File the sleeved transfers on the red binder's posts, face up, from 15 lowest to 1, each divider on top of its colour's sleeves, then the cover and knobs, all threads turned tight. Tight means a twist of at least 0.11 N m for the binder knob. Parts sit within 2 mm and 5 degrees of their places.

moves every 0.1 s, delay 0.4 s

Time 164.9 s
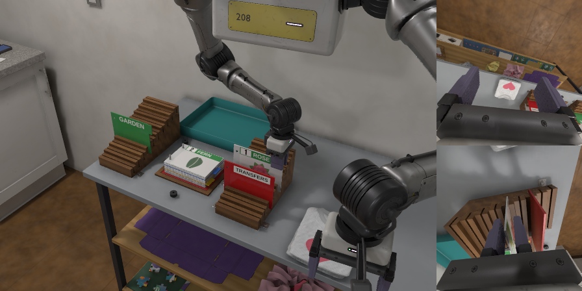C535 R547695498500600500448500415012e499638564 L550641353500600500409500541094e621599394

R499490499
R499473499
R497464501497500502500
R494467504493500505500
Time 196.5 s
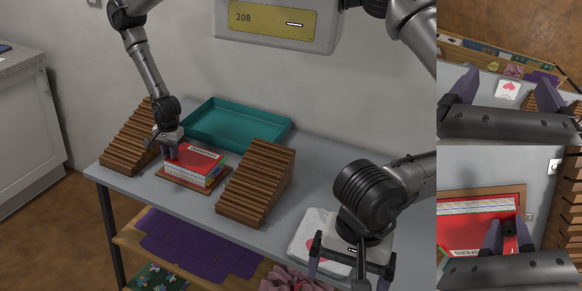C535 R459716542500600500419500559024e433605584 L550641353500600500409500541094e621599394

R500502499500554500500e546507516
R500502499500554500500
R500502499499555500500
R500502500499555500500e555511505
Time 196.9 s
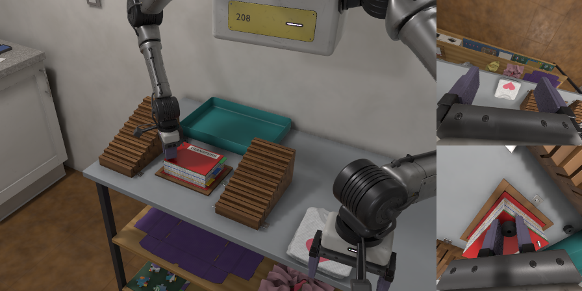C535 R459716542500600500486500599024e450607593 L550641353500600500409500541094e621599394

R500501500500555500500
R500501500500554500500e556513494
R500501500500554500500
R500501500500554500500e556515483
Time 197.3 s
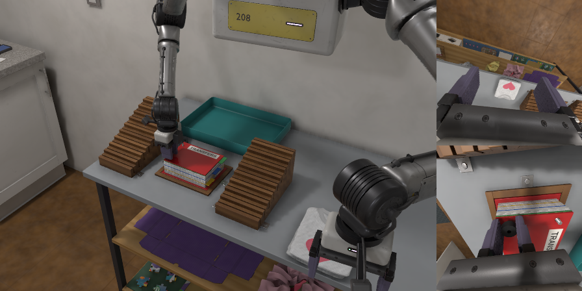C535 R459716542500600500561500579024e471610597 L550641353500600500409500541094e621599394

R500501500500555500500
R501501500500551500500e547515475
R501501500500532500500
R501501500500512500500
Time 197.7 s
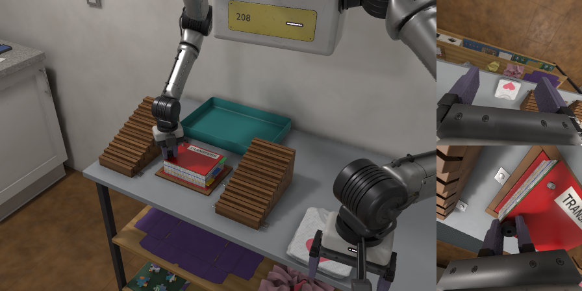C535 R459716542500600500599500513024e495616592 L550641353500600500409500541094e621599394

hold
hold
R501501500500500500510
R501501500500500500508
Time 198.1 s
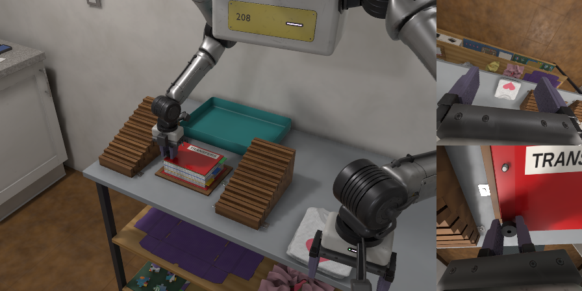C535 R459716542500600500590500456024e508620585 L550641353500600500409500541094e621599394

hold
hold
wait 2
R500500499500487500500e500500500
R500500499500465500500e496499503
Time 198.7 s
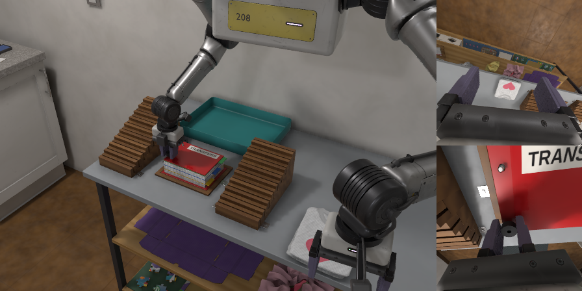C535 R459717542500600500589500455034e508620585 L550641353500600500409500541094e621599394

R500500499500450500500
R499500500500445500500
R498500501500444500500
R500500501500443500500e442484519
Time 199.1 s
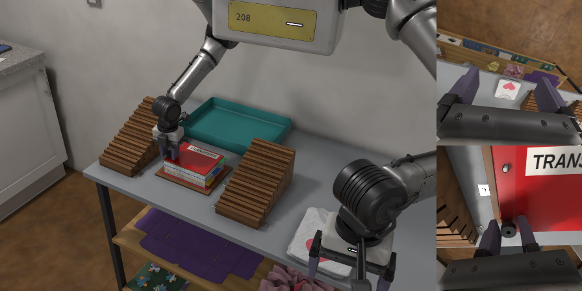C535 R459717542500600500597500477032e507620585 L550641353500600500409500541094e621599394

R501500500500444500500
R500499501500445500500
R500500500500444499500e439487502
R500500499500444499500e436488495
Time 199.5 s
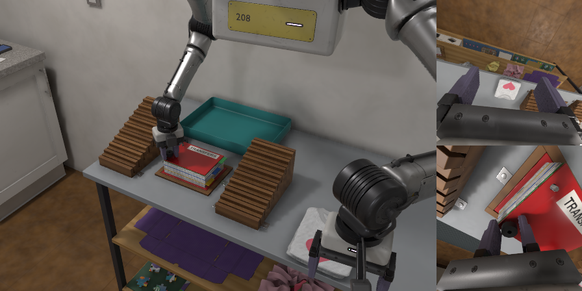C535 R459717542499600500583500556032e487614594 L550641353500600500409500541094e621599394

R499500499500445500500e436490488
R500500500500444500500
R500500500500444500500
R500500500500444500500
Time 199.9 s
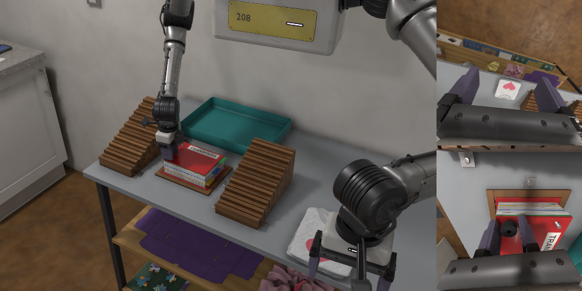C535 R459717542500600500515500599032e462609596 L550641353500600500409500541094e621599394

R500500500500444500500
R499500500501445500500
R500500500501445500500
R500500499500445499500
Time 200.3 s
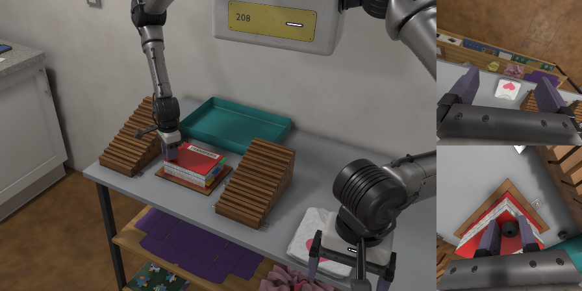C535 R460717542499600500437500578032e441606589 L550641353500600500409500541094e621599394

R500500500500444499500
R499500500500444500500
R500500500500444500500
R501500500500444500500
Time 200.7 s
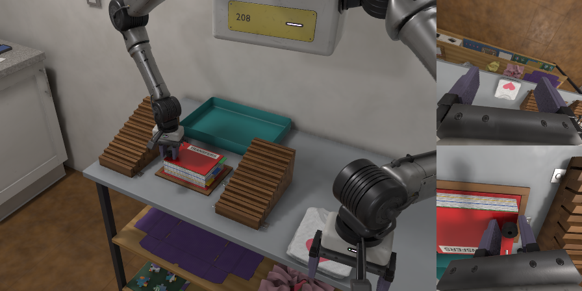C535 R460717542500600500400500507032e428605580 L550641353500600500409500541094e621599394

R500500499500444500500
R500500500501444500500
R500500500501444500500
R501500500500444500500
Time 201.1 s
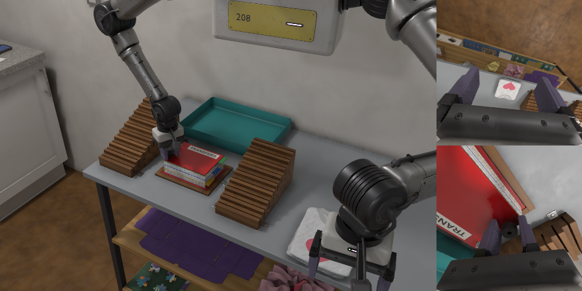C535 R459717542500600499427500431032e420605571 L550641353500600500409500541094e621599394

R500500500500444500500
R500500500500444500500
R500500499500444500500
R500500500500444500500
